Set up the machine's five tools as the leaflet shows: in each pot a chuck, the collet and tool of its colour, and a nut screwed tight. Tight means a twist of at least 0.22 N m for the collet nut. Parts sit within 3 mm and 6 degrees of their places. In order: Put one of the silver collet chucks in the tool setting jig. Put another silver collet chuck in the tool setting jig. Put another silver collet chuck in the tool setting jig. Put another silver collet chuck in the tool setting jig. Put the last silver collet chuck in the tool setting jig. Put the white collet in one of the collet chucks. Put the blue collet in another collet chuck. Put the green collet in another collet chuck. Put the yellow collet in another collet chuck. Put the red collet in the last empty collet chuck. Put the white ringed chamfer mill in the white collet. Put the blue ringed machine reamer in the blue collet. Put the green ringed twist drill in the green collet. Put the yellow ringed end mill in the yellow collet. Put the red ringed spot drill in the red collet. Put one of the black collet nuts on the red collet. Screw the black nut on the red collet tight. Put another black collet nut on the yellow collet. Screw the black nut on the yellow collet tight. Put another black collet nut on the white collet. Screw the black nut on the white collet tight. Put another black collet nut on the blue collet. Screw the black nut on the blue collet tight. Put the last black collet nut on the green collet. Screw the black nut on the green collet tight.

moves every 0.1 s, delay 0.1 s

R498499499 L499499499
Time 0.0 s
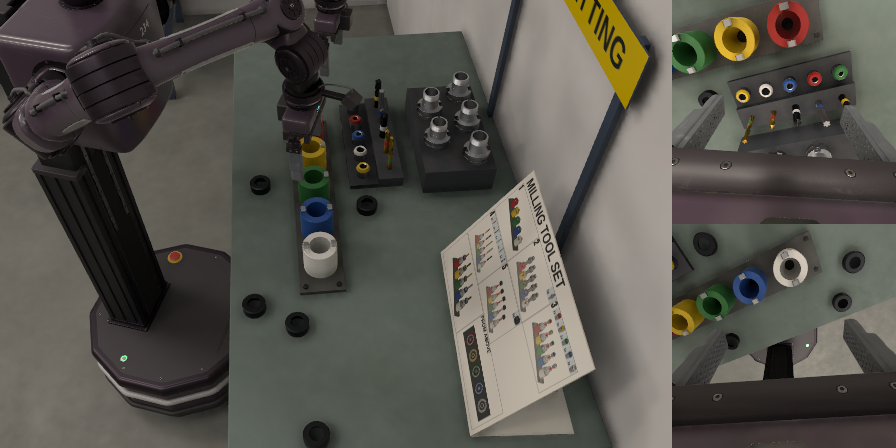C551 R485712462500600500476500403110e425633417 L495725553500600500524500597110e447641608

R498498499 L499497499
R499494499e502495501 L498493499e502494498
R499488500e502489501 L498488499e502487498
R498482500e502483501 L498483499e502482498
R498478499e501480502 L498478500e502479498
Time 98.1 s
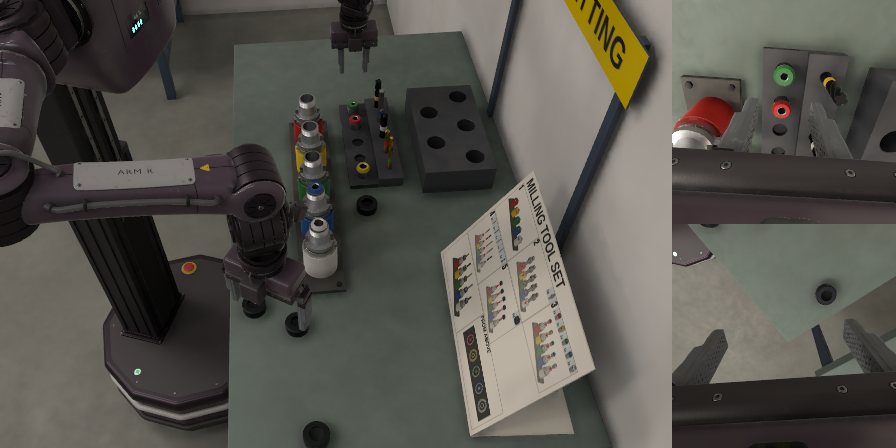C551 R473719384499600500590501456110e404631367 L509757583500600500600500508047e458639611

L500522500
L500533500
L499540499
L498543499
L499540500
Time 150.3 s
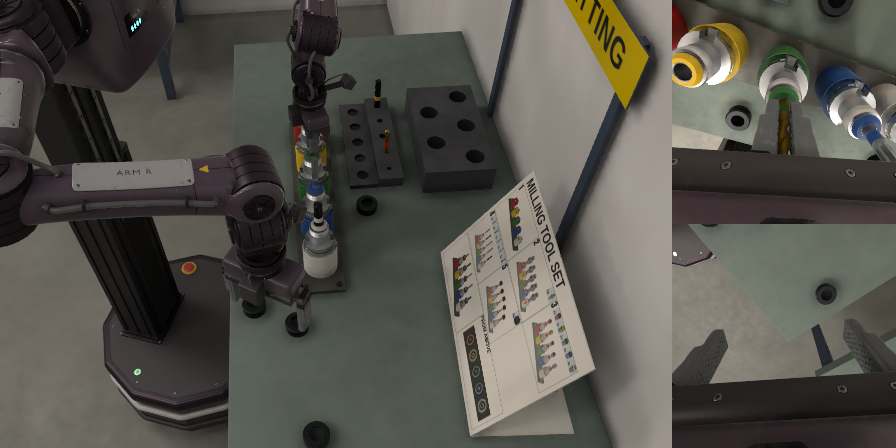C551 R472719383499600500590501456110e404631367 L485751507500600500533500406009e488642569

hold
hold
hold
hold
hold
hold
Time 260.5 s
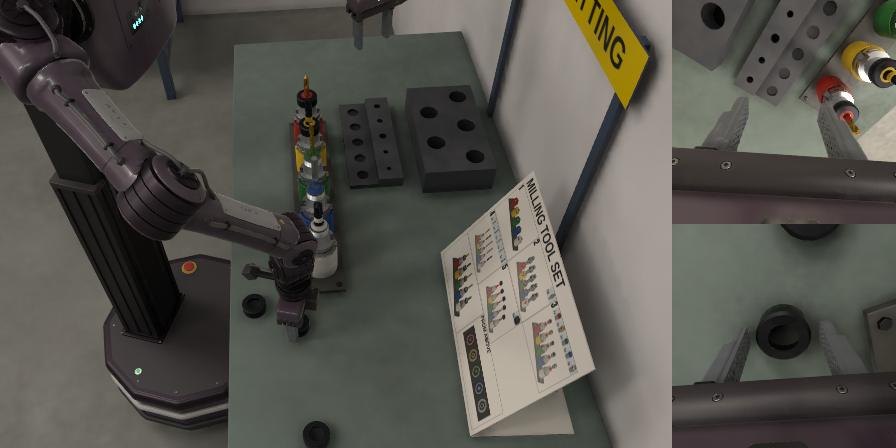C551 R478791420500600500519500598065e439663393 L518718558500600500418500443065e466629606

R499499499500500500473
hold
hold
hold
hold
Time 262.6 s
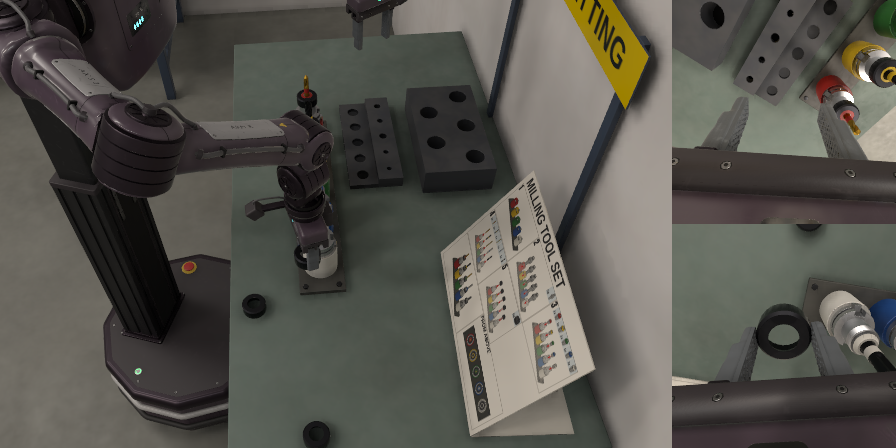C551 R486741429500600500460500592049e440632385 L518718558500600500418500443065e466629606

R509476527500464500500
R505484532500464500500
R501492537500464500500
R498497536500468500500
R496499532501472500500
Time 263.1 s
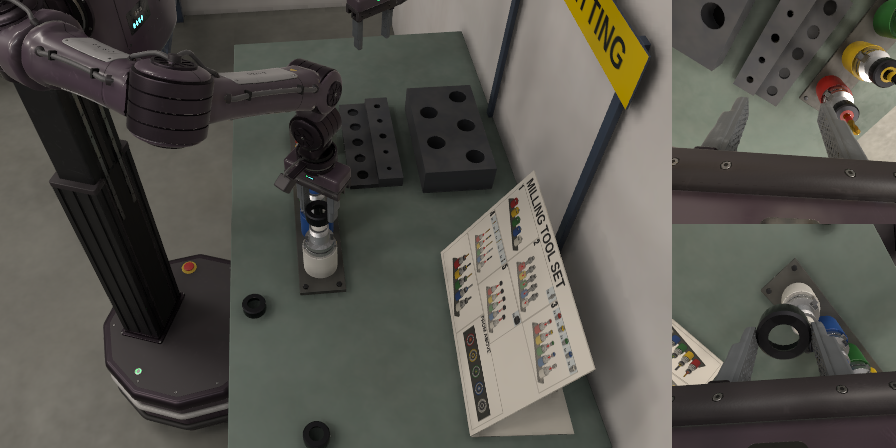C551 R490732449500600500409500541049e451623399 L518718558500600500418500443065e466628606

R496500524501480500500
R496500515500487499500
R497500506500494499500
R498499500501498500500
R499499499
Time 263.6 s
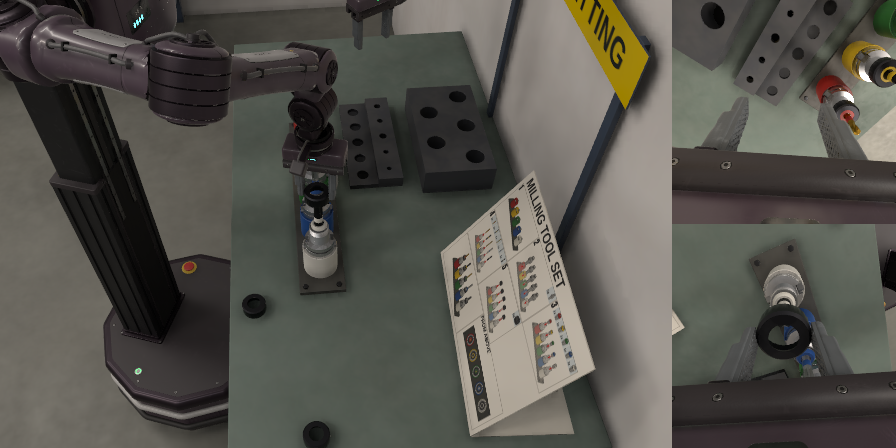C551 R489732457500600500402500519049e454623404 L518718558500600500418500443065e466628606

hold
R499500500
R499503502499500500500
R499506503
R499507501
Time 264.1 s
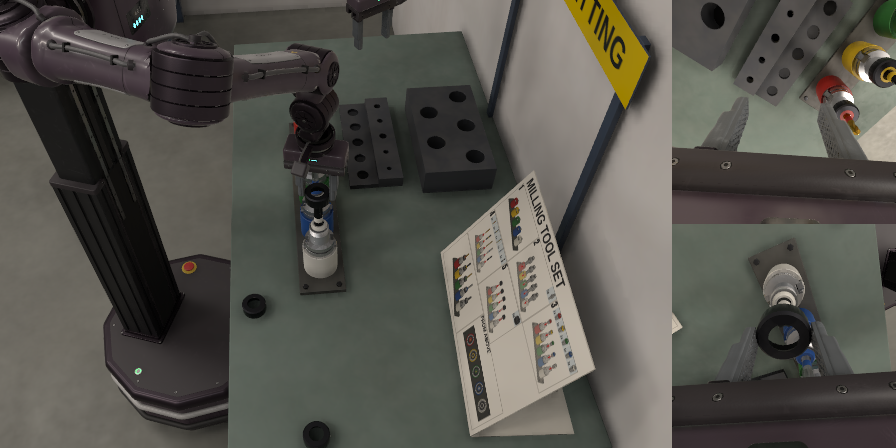C551 R489733457500600500402500519049e454624405 L518718558500600500418500443065e466628606

R500506499
R499508499
R498512499
R498520499 L498499499
R499526499
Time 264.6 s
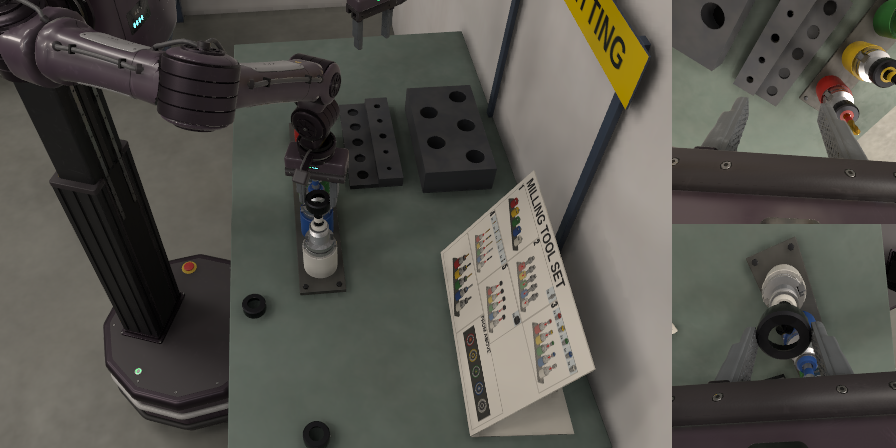C551 R489740457500600500402500519049e455627406 L518718558500600500418500443065e466628606

R499526500
R498523499
R498517499
R499510499
R498507500
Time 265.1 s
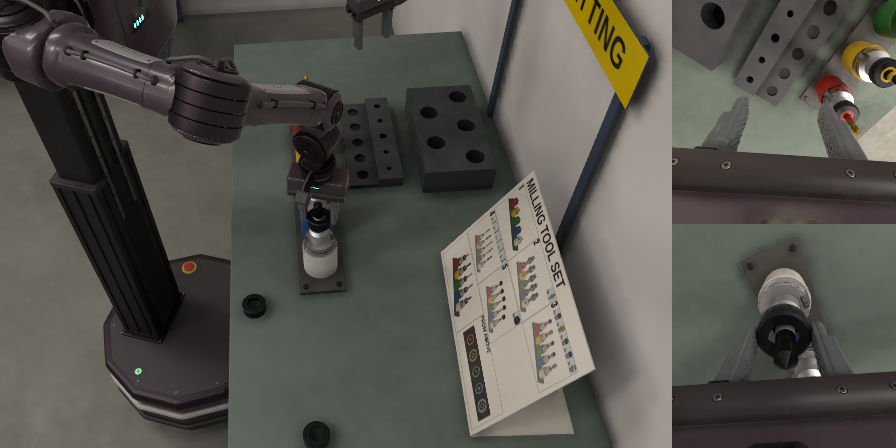C551 R490753457500600500402500519049e457636409 L518718558500600500418500443065e466628606

R498507499
R499507499
R499506500
R499504500
hold
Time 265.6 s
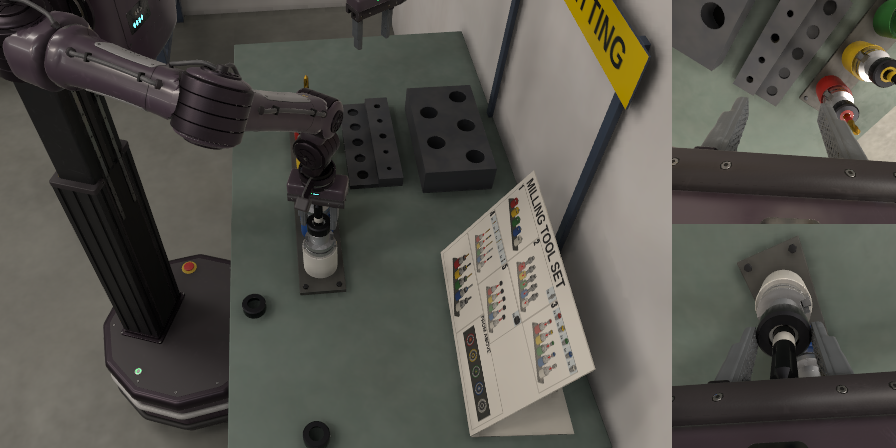C551 R489756457500600500402500519049e457638410 L518718558500600500418500443065e466628606

hold
hold
R499500499500522499500
R499499499500545499500
R499499499500553499500
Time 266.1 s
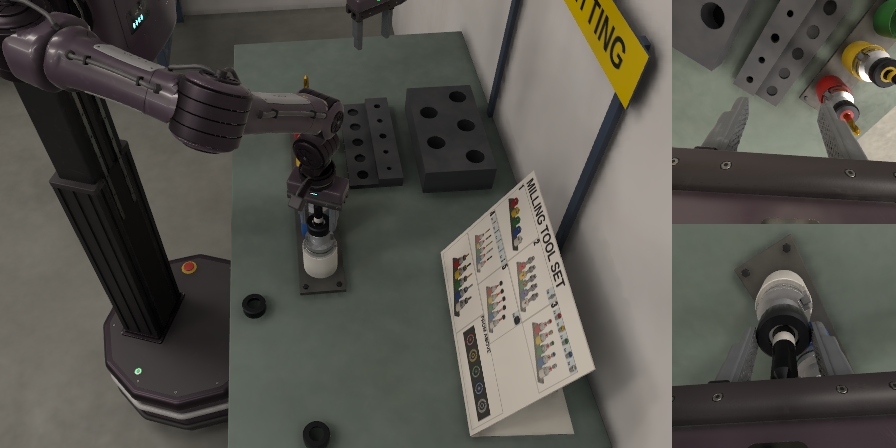C551 R489756457500600500409500541049e457640410 L518718558500600500418500443065e466628606

R499499499500553499500
R499499499500553499500
R499499499500553499500
R499499500500552499500
R498499500500552500500
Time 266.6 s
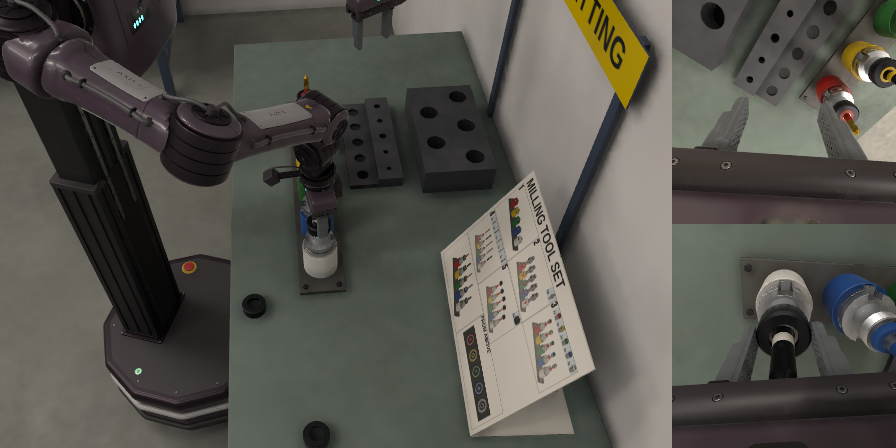C551 R490756457500600500487500599049e453649405 L518718558500600500418500443065e466628606

R498499500500552500500
R498499500500553500500
R499499500500553500500
R499499501500552500500
R499499501500552500500
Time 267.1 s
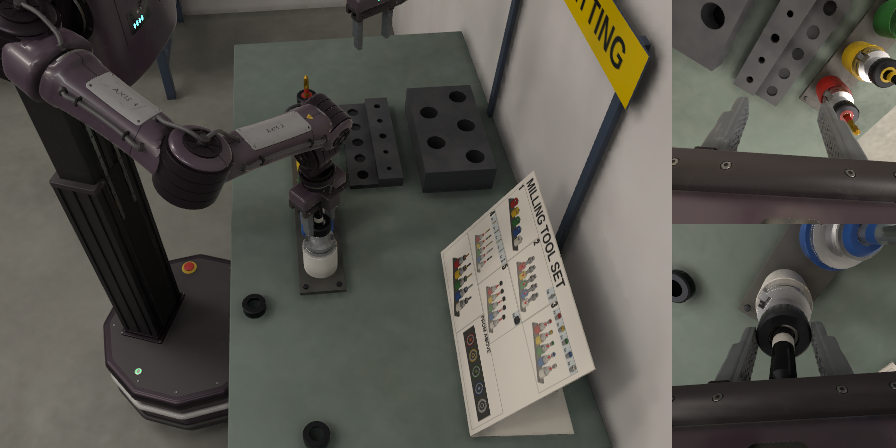C551 R489756457500600500576500565049e448658403 L518718558500600500418500443065e466628606

R499499501500553500500e497509502
R499499501500553500500
R499499501500552500500e498506502
R500499501500552500500e500502502
R500499501500553500500e502498502
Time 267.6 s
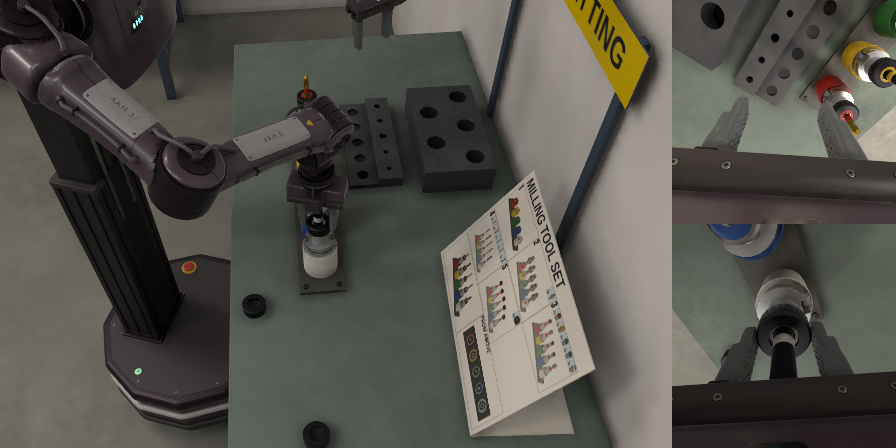C551 R489756457500600499592500461049e446663403 L518718558500600500418500443065e466628606

R500499501500553499500
R500499501500552499500e501499501
R500499500501553499500
R501499500500553499500e502498501
R501498500500553499500
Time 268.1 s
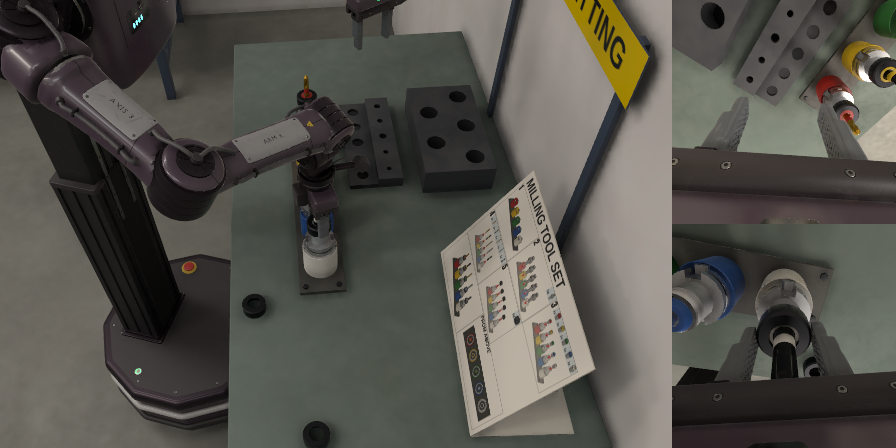C551 R489756457500600500525500403049e445664403 L518718558500600500418500443065e466628606

R501499500500552499510e498505502
R500499500500552499500
R500499500500545499500
R500499499500508499500
R500499499500469500500
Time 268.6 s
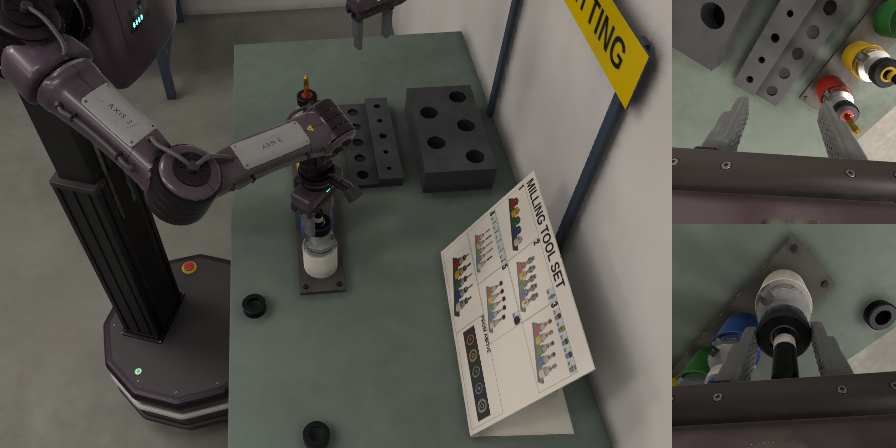C551 R489756457500600500443500418053e444667403 L518718558500600500418500443065e466628606

R499499500500451500500e509487501
R498499500500447500500
R498499499500447500500
R499499499500447500500
R499499499500448500500e508486503
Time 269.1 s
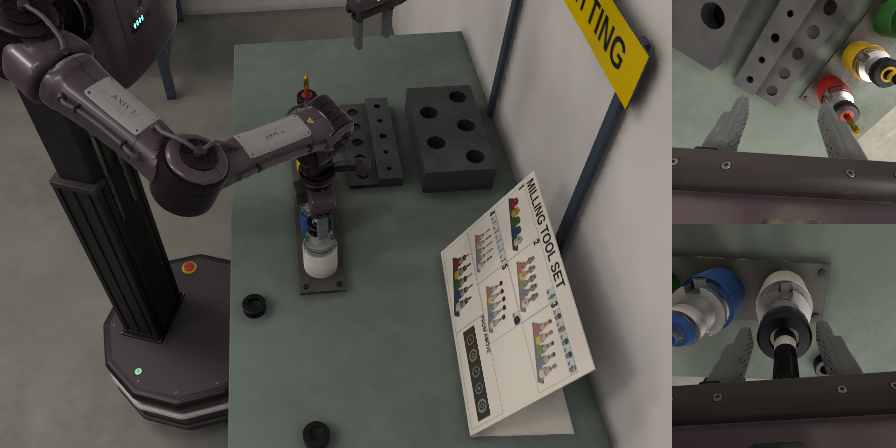C551 R490756457500600499541499409059e447661403 L518718558500600500418500443065e466628606

R498499500501448500500
R498499500500448500500
R499500499500448500500
R499499499500447500500e509484505
R498499499500447500500
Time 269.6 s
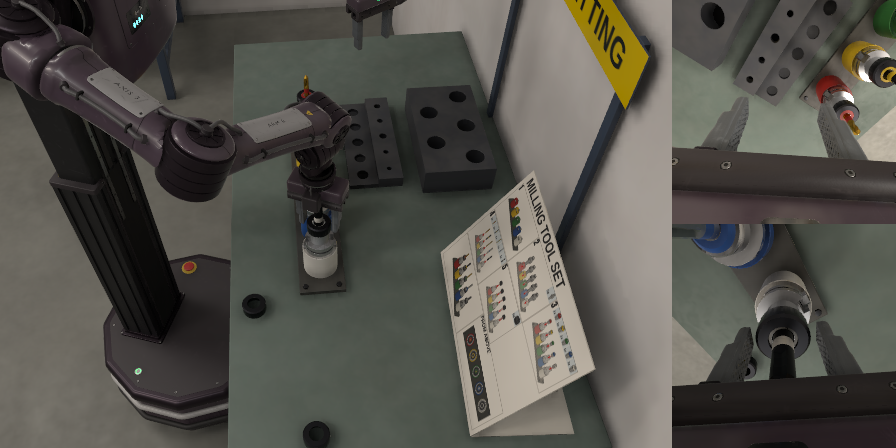C551 R490756457500600500597500476059e450655403 L518718558500600500418500443065e466628606

R499499499500448500500
R499499499500448500500
R499499499500448500500e508484508
R498499499500448500500
R499499500500448500500
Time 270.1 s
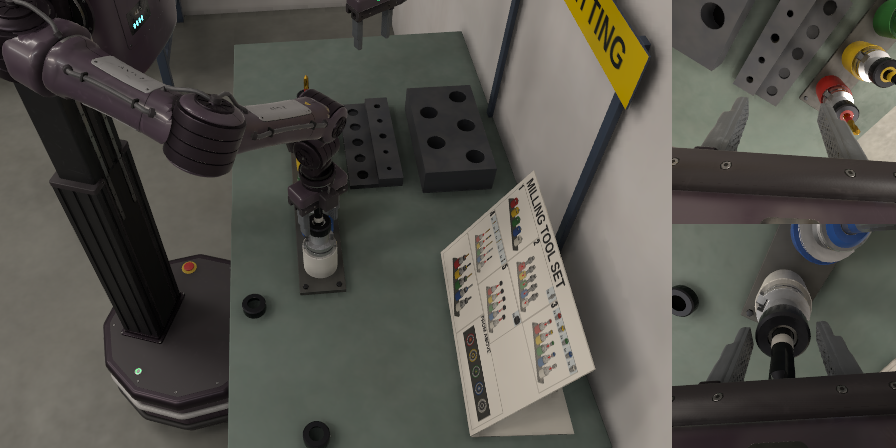C551 R490756457500600499572500569059e454646406 L518718558500600500418500443065e466628606

R499499500500447500500
R499499499500447500500e505491508
R498499499501447500500e502498503
R498500499501448500500e501498502
R498500499500448500500e501500502
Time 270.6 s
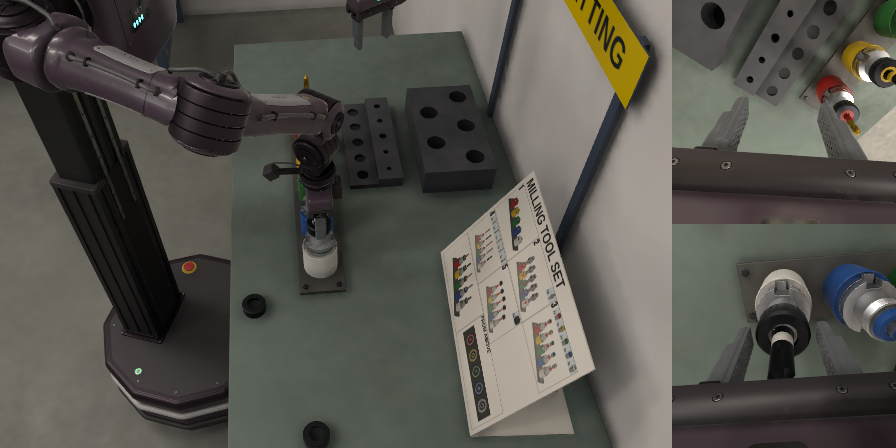C551 R489756457500600500470500596059e456640409 L518718558500600500418500443065e466628606

R499499499500448500500e501502502
R499499499500448500500e501502502
R499499500500447500500e500501501
R499500500500447500500e501501503
R499500499500448500500e500500501
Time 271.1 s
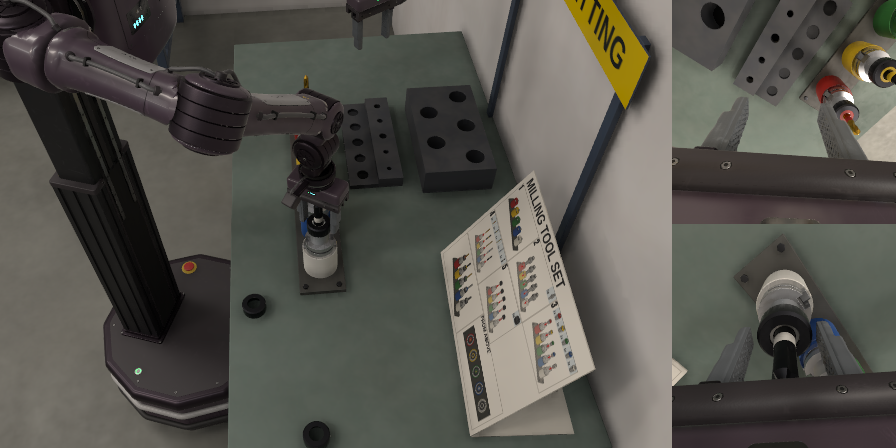C551 R489756457500600500403500526059e457640409 L518718558500600500418500443065e466628606

R499499499500448500500e501501502
R498499499500447501500
R498499499500447501479
R499499499500448500500
R499499500500452500500
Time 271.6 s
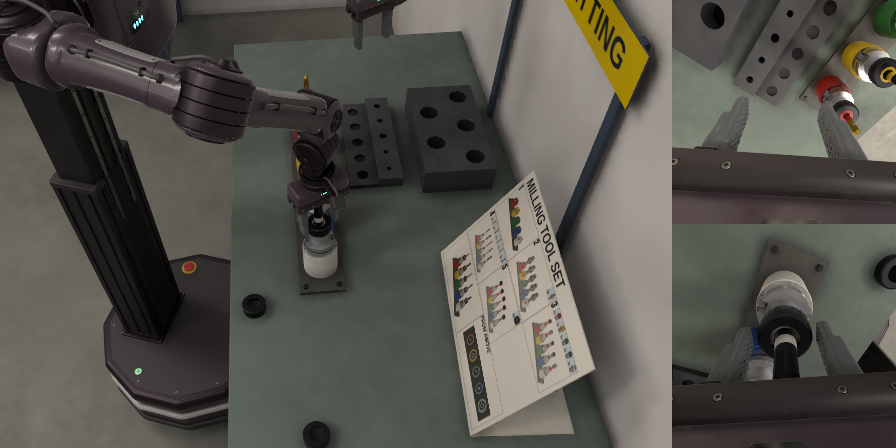C551 R489756457500600500420500440059e458637411 L518718558500600500418500443065e466628606

R499499500500470500500
R498499499500489500500
hold
hold
hold
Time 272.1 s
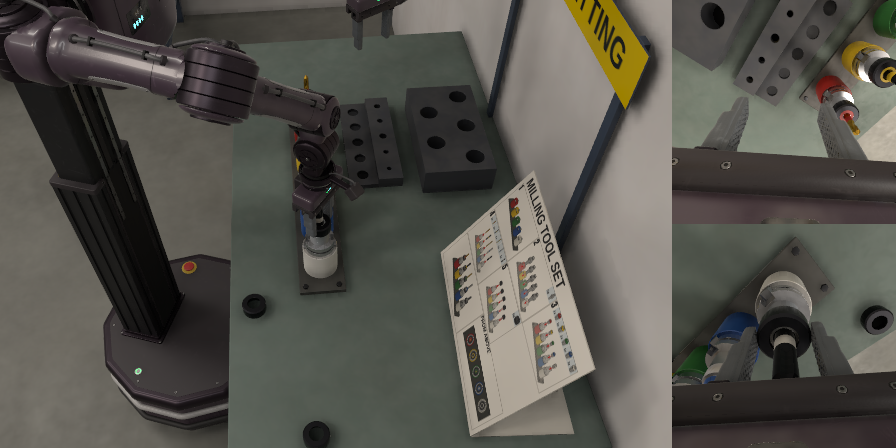C551 R489756457500600499447499415049e459632415 L518718558500600500418500443065e466628606

hold
R499500500501523500500
R499500500501546499500
R499500500501553499500
R499499500501553499500
R499499500501554499500
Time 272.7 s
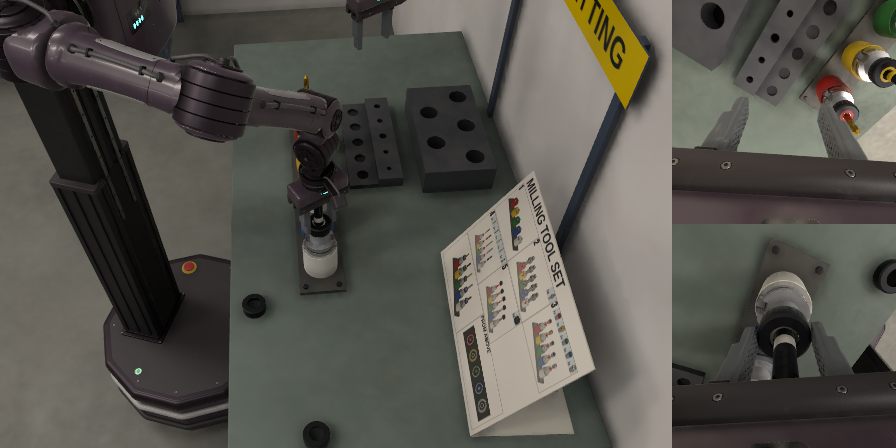C551 R489756457500600499407499463049e457639410 L518718558500600500418500443065e466628606

R499499501500553499500
R500499501500553499500
R500499501501553499500
R500499501501553499500
R500499500500553499500
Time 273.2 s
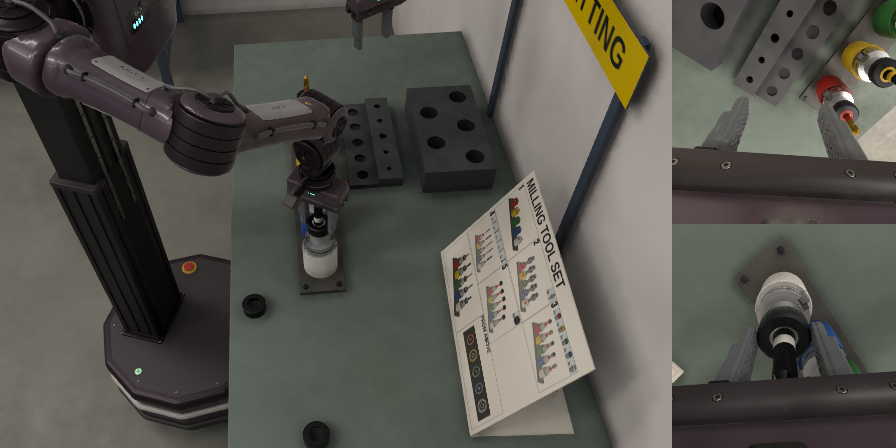C551 R489756457499600500414500551049e454647406 L518718558500600500418500443065e466628606

R500499500500553499500
R500499500500553499500
R501499500499553499500
R501499500499553499500
R500499500499553499500
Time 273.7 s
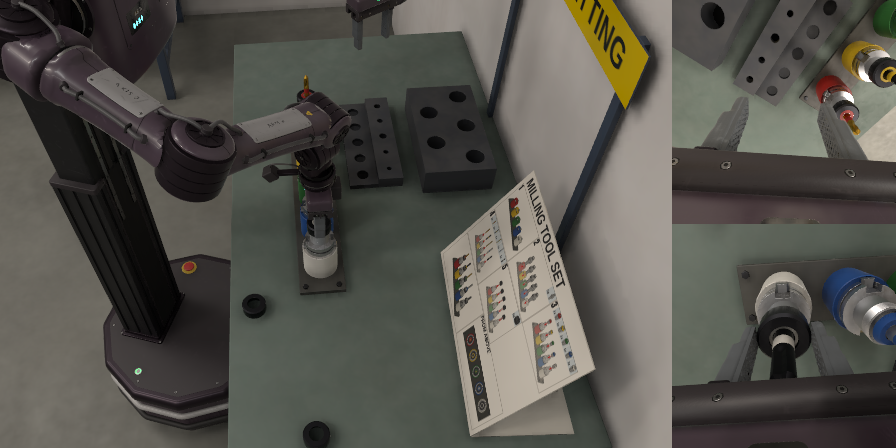C551 R489756457499600500508500600049e449657403 L518718558500600500418500443065e466628606

R500499499499554499500e496510501
R500499499500553499500
R500499499500553499500
R500499499499553500500
R500499499500553500500e500503503
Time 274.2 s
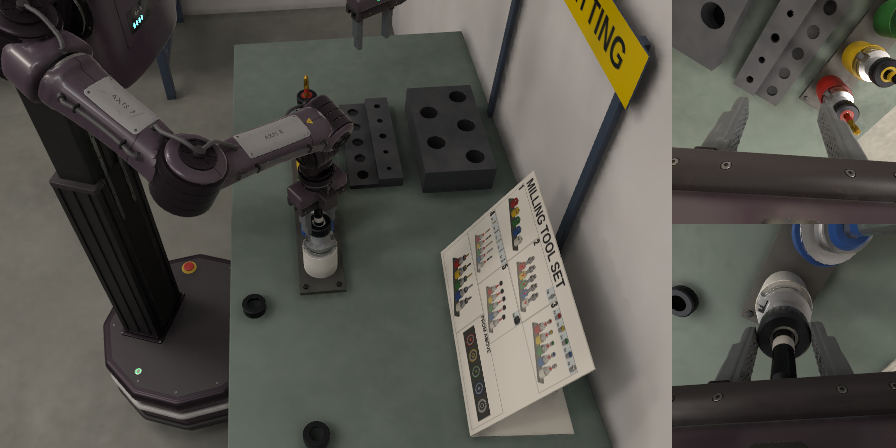C551 R489756457500600500589500545049e445664403 L518718559500600500418500443065e466628606

R500499499500553500500e504495502
R500499499500553500500e503498502
R499499499499553500500e502500503
R499499499499553500500e501501503
R499499499500553500500e501499501
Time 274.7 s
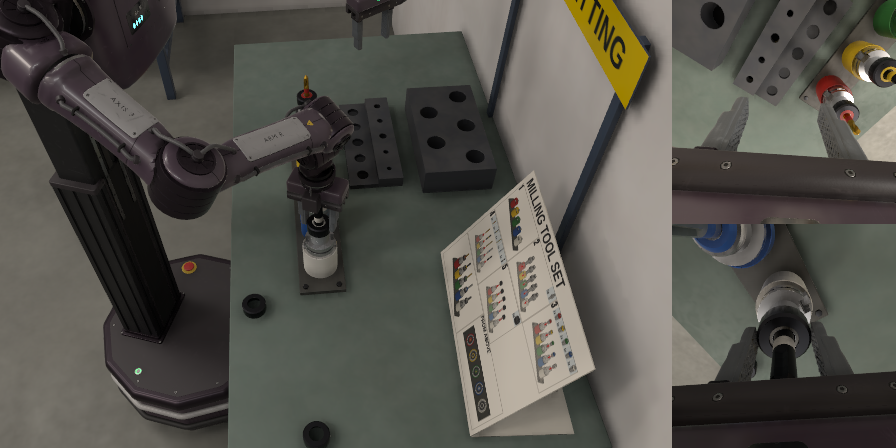C551 R489756457500600500586500448049e446663403 L518718558500600500418500443065e466628606

R499499499500553499500e501500501
R499498499500553499500e501500501
R499498499500553500500e500502502
R499498499500553500500
R499498500500551499510e497508502
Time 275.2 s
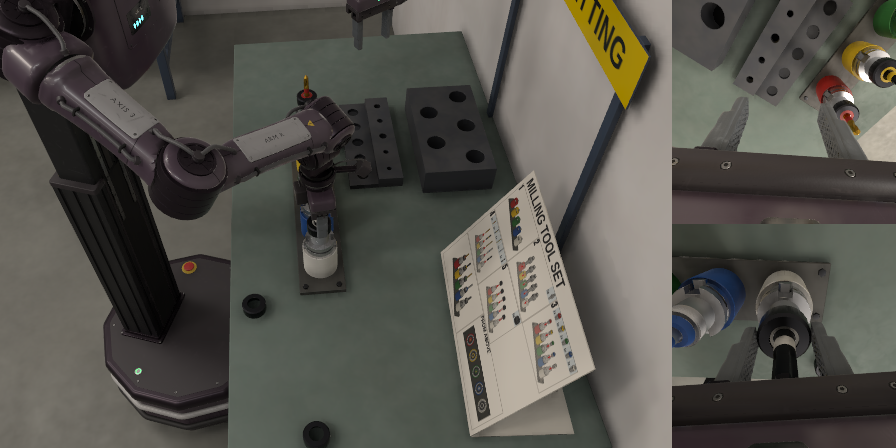C551 R490756457500600500502500400049e445665403 L518718558500600500418500443065e466628606

R499498500500542499500
R499498500500532500500
R498499499500526500500
R498500500500521500500e492516505
R498500499500495500500
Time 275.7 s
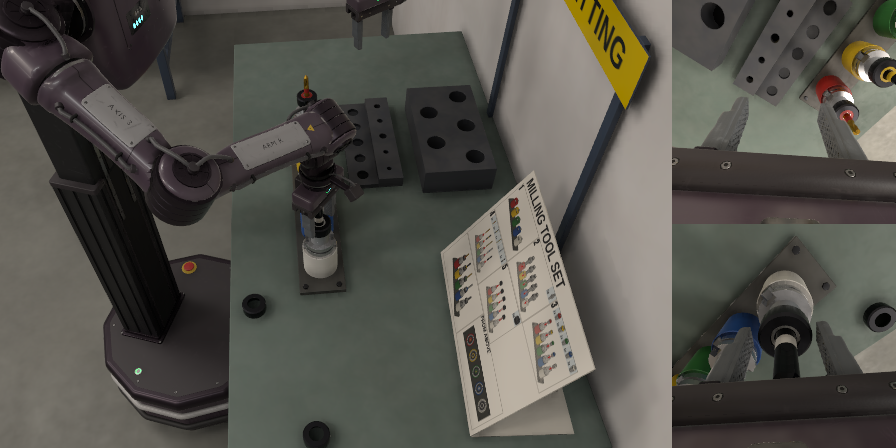C551 R490756457500600500438500421059e442670403 L518718558500600500418500443065e466628606

R497501499500464500500e506492501
R499499499500450500500e515476499
R499499499500447500500
R499499499500446500500e510483501
R498499499500446500500
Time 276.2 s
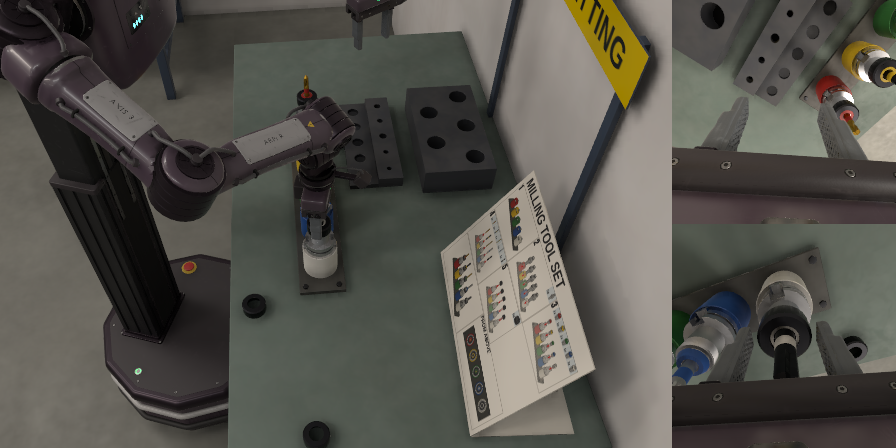C551 R489756457500600500506500400059e446662403 L518718558500600500418500443065e466628606

R499499499500447500500
R498500499500447500500e508486503
R499499499500447500500
R499499500500447500500
R499499500500447500500
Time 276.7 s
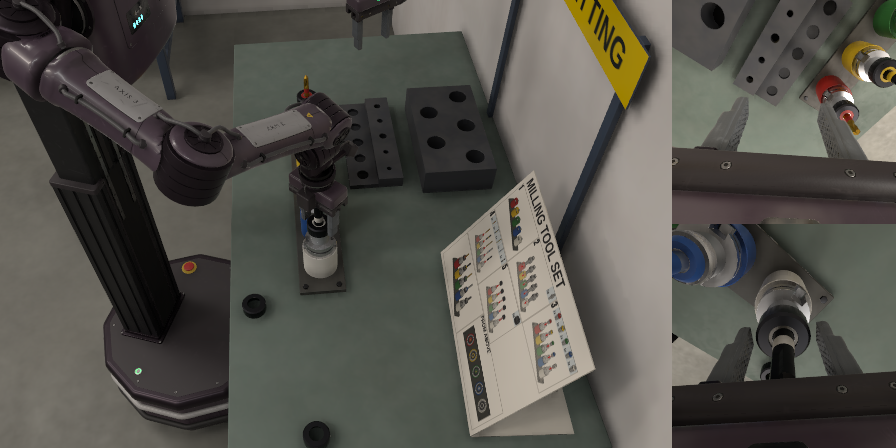C551 R490756457500600499588500453059e450655404 L518718558500600500418500443065e466628606

R498499499500446500500
R499499499501446500500
R499499499500447500500
R498499499500447500500
R498499500500447500500
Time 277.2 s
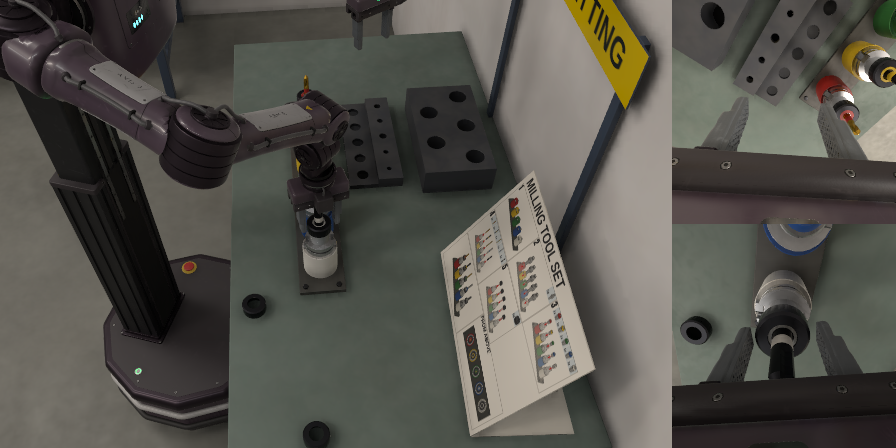C551 R490756457500600500591500542059e453649405 L518718558500600500418500443065e466628606

R499499499500447500500
R499499499500447500500e508483510
R499499499501447500500
R499499499500447500500e504491506
R498499499500447500500e503497505
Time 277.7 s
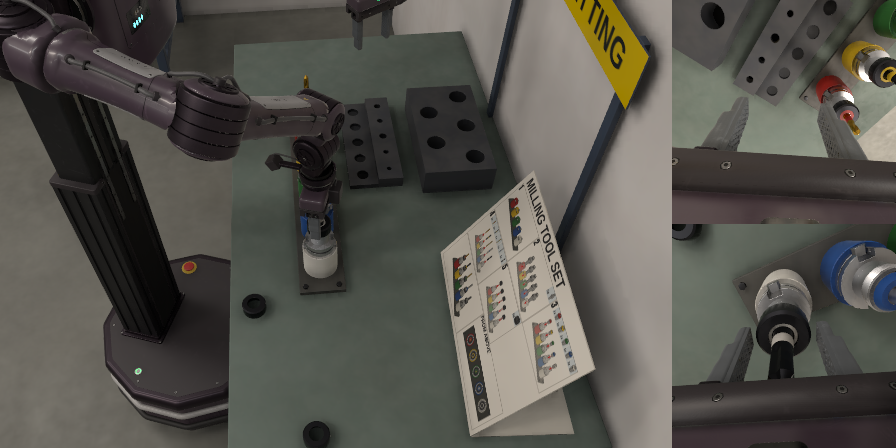C551 R490756457500600500501500600059e456640409 L518718558500600500418500443065e466628606

R498500499500447500500e501501502
R499499500501447500500e501503502
R498499499500447500500e501502502
R499499499500447500500e500502501
R498500500500446500500e500502501
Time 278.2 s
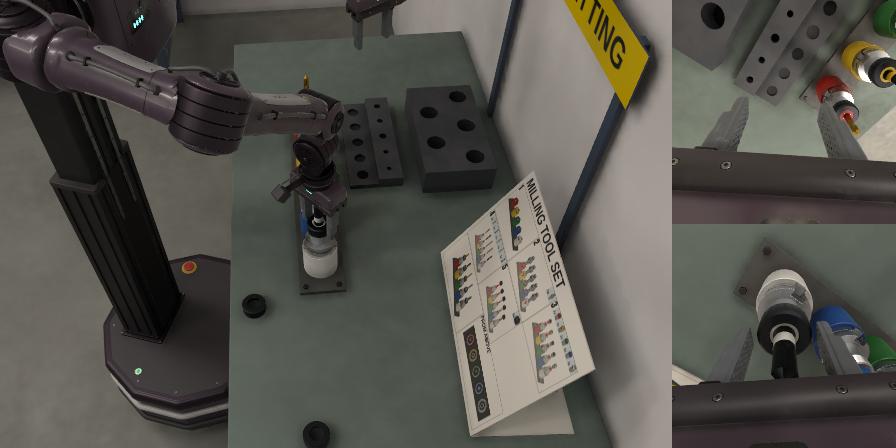C551 R489756457500600499415501553059e456640409 L518718558500600500418500443065e466628606

R499500499500446500500e502500504
R499500499500447500500e501500502
R499499499500447500500
R498499499500447501479
R499499499500452500500
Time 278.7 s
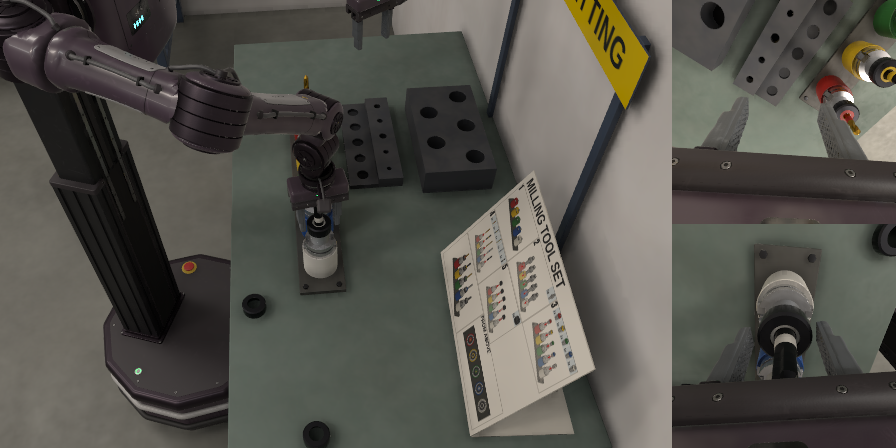C551 R489756457500600499410500455059e458637411 L518718558500600500418500443065e466628606

R499499500500459500500
R498499500500465500500e506483518
R499499500501480500500
R499499500500494500500
hold
